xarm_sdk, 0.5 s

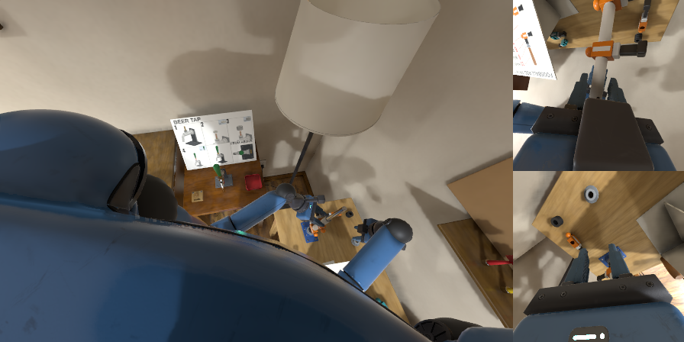R 387 -330 201, 9 6 -99, -99 -5 -9, 38. L 361 -150 268, 6 -79 -61, 100 7 0, 39. Base. Camera 89 27 996, 44 20 -87, 41 -91 0
right.set_servo_cartesian([387.1, -329.8, 201.5, -174.6, 3.4, -87.0])
right.set_gripper_position(340)
left.set_servo_cartesian([360.7, -150.0, 268.2, -179.9, 52.1, 94.3])
left.set_gripper_position(355)
base.move(0.0, 0.0, 0.0)

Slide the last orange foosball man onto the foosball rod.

right.set_servo_cartesian([460.1, -302.1, 129.1, -178.3, 2.0, -74.9])
right.set_gripper_position(404)
left.set_servo_cartesian([369.2, -64.6, 289.3, -196.8, 53.1, 78.0])
base.move(0.1, 0.0, 0.0)
